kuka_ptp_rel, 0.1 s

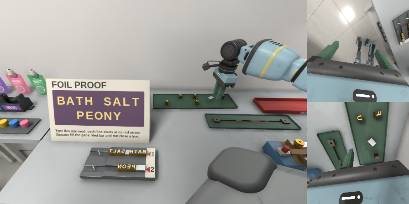R joints 101 88 -67 83 90 -92 -57, 423 -634 876, 1 2 -100, 79 -61 0, 26. L joints 156 48 -85 115 125 -106 74, 380 209 1106, -1 0 -100, 0 -100 0, 110. Torso joints 340. Base. Head -40 38. Camera 202 -56 1254, 60 -51 -61, -64 -76 0

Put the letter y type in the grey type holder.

R: PTP_REL {A1 4.44, A2 -2.03, A3 -5.16, A4 -6.75, A5 -0.55, A6 0.79, A7 -5.32}
L: PTP_REL {A1 -0.30, A2 0.16, A3 -0.15, A4 0.27, A5 -0.21, A6 0.24, A7 -0.03}
SET_torso({t1 2.3})
